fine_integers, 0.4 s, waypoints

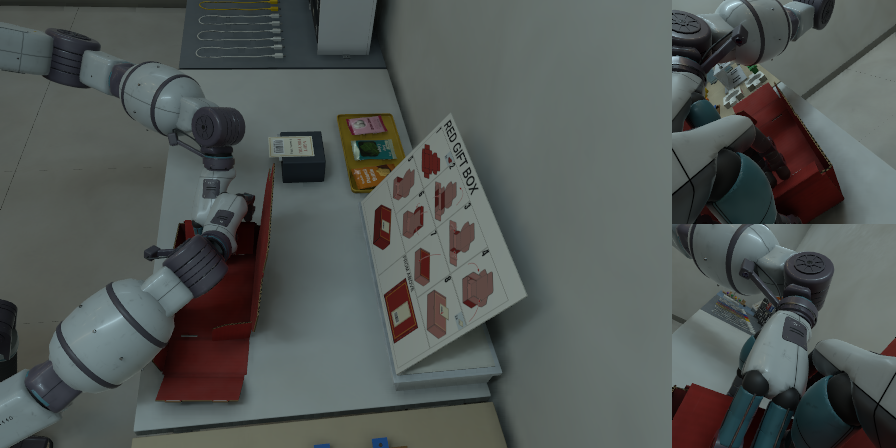R 738 66 95, 17 43 -89, 35 81 46, 30, tips 24 34 153, 30 84 155, 6 84 155. L 681 74 48, 0 -1 -100, 11 99 -1, 45, tips 21 -26 153, 30 -91 155, 5 -90 154. Base. Camera 799 -627 953, 14 62 -77, 99 -13 8
73818,6557,9530,5931,29153,7214,2997,2370,3366,15327,3039,8417,15524,600,8388,15460,68092,7412,4819,1742,31356,-91,4472,2137,-2550,15290,2971,-9079,15482,533,-9045,15423,0,0,0

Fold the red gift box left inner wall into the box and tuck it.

73726,6267,7871,5953,29091,7187,3145,2187,3258,15326,2939,8417,15423,604,8386,15435,67863,7498,4705,1854,31417,14,4267,2138,-2677,15391,2980,-9017,15489,529,-9035,15520,1,-2,0
